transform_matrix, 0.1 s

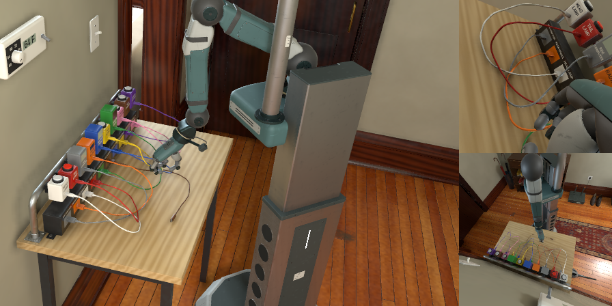R 199 380 101, 10 -12 -99, 14 99 -10, 11, tips 18 29 106, 18 65 108, 6 44 74. Base. Camera -1180 1057 1216, 69 -46 -55, -49 -86 11
matrix: -0.985 0.139 0.102 0.199 0.127 0.985 -0.116 0.380 -0.117 -0.102 -0.988 0.101; gripper: 0.011; thumb: 0.018 0.029 0.106; index: 0.018 0.065 0.108; middle: 0.006 0.044 0.074
base: 0.000 0.000 0.000

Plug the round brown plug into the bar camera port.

matrix: -0.939 0.336 -0.066 0.162 0.337 0.941 -0.005 0.375 0.060 -0.027 -0.998 0.079; thumb: 0.018 0.028 0.106; middle: 0.006 0.044 0.075
